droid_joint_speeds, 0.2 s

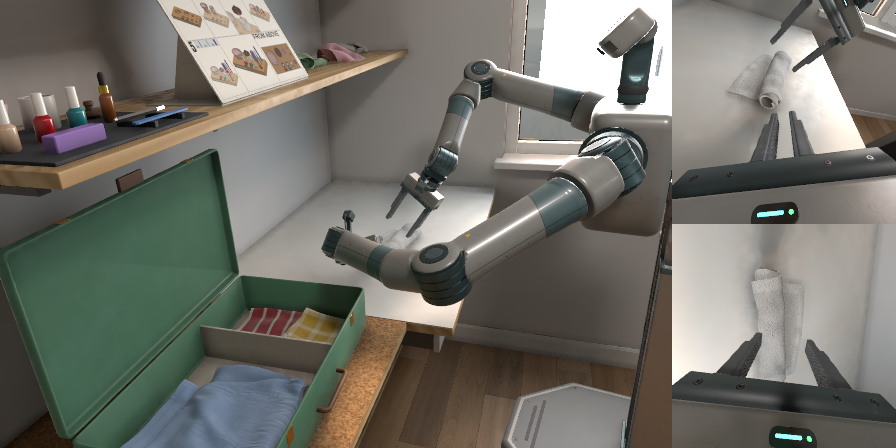R joints 108 9 -127 108 -120 59 33, 656 -2 94, 54 1 -84, 83 -18 53, 79. L joints 58 51 -67 83 128 -64 125, 631 204 76, -2 -85 -52, -91 -20 36, 20. Torso joints 685. Base. Camera 38 1424 738, 48 -79 -38, -87 -49 -7

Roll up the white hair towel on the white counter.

[-0.01, -0.04, -0.03, -0.11, 0.20, -0.08, -0.46, 0.38, 0.00, 0.00, 0.00, 0.00, 0.00, 0.00, 0.00, 0.85, 0.000, 0.000, 0.000, 0.00]
